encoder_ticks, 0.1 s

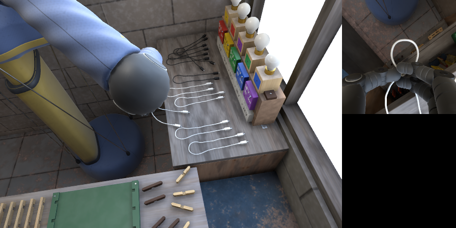R joints 63 63 -118 126 -51 -39 109, 360 -348 788, 0 -1 -100, 83 56 -1, 0, tips 0 -8 159, 15 4 159, -15 5 160. Torso joints 906. Camera 296 -1047 1683, 14 57 -81, 93 -36 -10
2766,2763,705,3483,1473,1606,3283,0,0,-8,159,15,4,159,-15,5,160,906

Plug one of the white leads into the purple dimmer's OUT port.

2790,2731,712,3491,1429,1618,3430,0,0,9,146,15,-9,150,-15,-9,150,905
